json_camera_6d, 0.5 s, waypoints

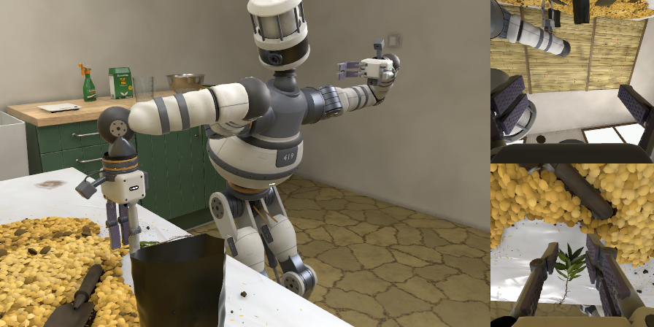R -231 153 833, 1 96 27, -70 -19 69, 39. L 320 -248 1184, -60 29 -75, 80 21 -56, 120. Camera 451, -1 -96 -27
{"right": {"position": [-0.231, 0.153, 0.833], "rotation": [-0.712, 0.195, -0.674, -0.702, -0.187, 0.687], "gripper": 0.039}, "left": {"position": [0.320, -0.248, 1.184], "rotation": [0.006, 0.932, 0.363, 0.802, 0.212, -0.559], "gripper": 0.120}}

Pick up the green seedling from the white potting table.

{"right": {"position": [-0.193, 0.127, 0.834], "rotation": [-0.556, 0.150, -0.817, -0.829, -0.037, 0.558], "gripper": 0.038}, "left": {"position": [0.315, -0.232, 1.153], "rotation": [0.190, 0.946, 0.263, 0.711, 0.052, -0.702], "gripper": 0.080}}
